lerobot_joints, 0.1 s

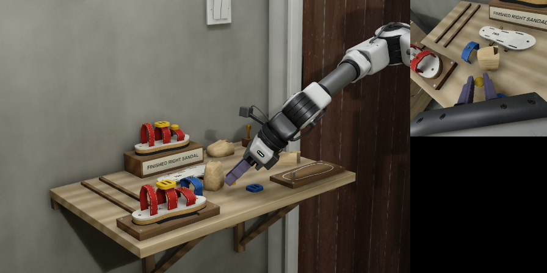R joints 6 96 -107 116 -138 54 78, 617 450 882, 42 55 -72, 79 -61 0, 21. Torso joints 651. Base. Camera -479 1044 1328, 87 -42 -27, -44 -90 -3
{"j1.pos": 6.5, "j2.pos": 95.7, "j3.pos": -107.3, "j4.pos": 115.8, "j5.pos": -137.8, "j6.pos": 54.0, "j7.pos": 78.3, "grip.pos": 19, "t1.pos": 650.7, "forward.pos": 0.0, "left.pos": 0.0, "turn_left.pos": 0.0}

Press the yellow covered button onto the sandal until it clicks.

{"j1.pos": 5.6, "j2.pos": 100.0, "j3.pos": -103.9, "j4.pos": 115.0, "j5.pos": -129.8, "j6.pos": 50.8, "j7.pos": 71.8, "grip.pos": 0, "t1.pos": 652.4, "forward.pos": 0.1, "left.pos": 0.1, "turn_left.pos": 0.0}
